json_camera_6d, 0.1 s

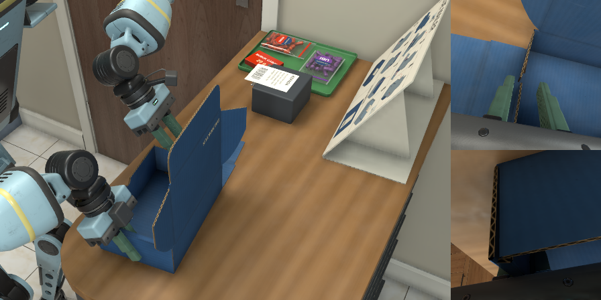R -169 193 1111, 47 76 45, 38 -63 67, 9. L -99 -12 1225, 56 74 38, -36 63 -68, 31. Base. Camera 923, 0 -73 -68
{"right": {"position": [-0.169, 0.193, 1.111], "rotation": [-0.792, 0.147, 0.592, 0.384, -0.634, 0.671], "gripper": 0.009}, "left": {"position": [-0.099, -0.012, 1.225], "rotation": [0.747, -0.240, -0.620, -0.365, 0.632, -0.684], "gripper": 0.031}, "base": [0.000, 0.000, 0.000]}

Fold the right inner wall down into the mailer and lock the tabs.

{"right": {"position": [-0.169, 0.195, 1.112], "rotation": [-0.791, 0.144, 0.595, 0.386, -0.637, 0.668], "gripper": 0.007}, "left": {"position": [-0.099, -0.012, 1.226], "rotation": [0.748, -0.237, -0.620, -0.364, 0.633, -0.683], "gripper": 0.031}, "base": [0.000, 0.000, 0.000]}
